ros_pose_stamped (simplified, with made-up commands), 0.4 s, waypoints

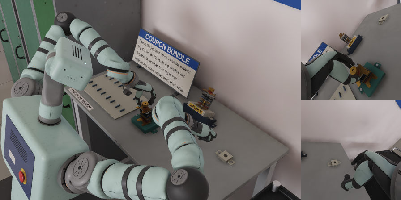R 489 -265 156, 29 24 -93, 65 -76 0, 21, tips 14 16 91, 14 63 92, 5 37 62. L 497 45 103, -1 -1 -100, -98 22 1, 30, tips 13 -18 105, 20 -60 105, 6 -61 106. Base. Camera -126 -812 937, 48 63 -61, 80 -60 0
right_pose: {position: {x: 0.4888, y: -0.2654, z: 0.1561}, orientation: {x: -0.921, y: -0.339, z: -0.181, w: 0.065}}
right_gripper: {position: 0.0212}
right_thumb: {thumb_x: 0.0140, thumb_y: 0.0160, thumb_z: 0.0907}
right_index: {index_x: 0.0135, index_y: 0.0628, index_z: 0.0915}
right_middle: {middle_x: 0.0053, middle_y: 0.0368, middle_z: 0.0622}
left_pose: {position: {x: 0.4970, y: 0.0455, z: 0.1035}, orientation: {x: 0.625, y: -0.781, z: 0.000, w: 0.004}}
left_gripper: {position: 0.0304}
left_thumb: {thumb_x: 0.0125, thumb_y: -0.0177, thumb_z: 0.1046}
left_index: {index_x: 0.0199, index_y: -0.0603, index_z: 0.1050}
left_middle: {middle_x: 0.0055, middle_y: -0.0613, middle_z: 0.1056}
base: {forward: 0.0000, left: 0.0000, turn_left: 0.000}

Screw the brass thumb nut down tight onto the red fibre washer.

right_pose: {position: {x: 0.4889, y: -0.2661, z: 0.1558}, orientation: {x: -0.921, y: -0.339, z: -0.181, w: 0.066}}
right_gripper: {position: 0.0214}
right_thumb: {thumb_x: 0.0139, thumb_y: 0.0160, thumb_z: 0.0907}
right_index: {index_x: 0.0139, index_y: 0.0622, index_z: 0.0912}
right_middle: {middle_x: 0.0053, middle_y: 0.0368, middle_z: 0.0623}
left_pose: {position: {x: 0.4982, y: 0.0451, z: 0.1033}, orientation: {x: 0.895, y: -0.447, z: -0.001, w: 0.000}}
left_gripper: {position: 0.0307}
left_thumb: {thumb_x: 0.0126, thumb_y: -0.0175, thumb_z: 0.1046}
left_index: {index_x: 0.0199, index_y: -0.0599, index_z: 0.1048}
left_middle: {middle_x: 0.0055, middle_y: -0.0613, middle_z: 0.1055}
base: {forward: 0.0000, left: 0.0002, turn_left: 0.000}
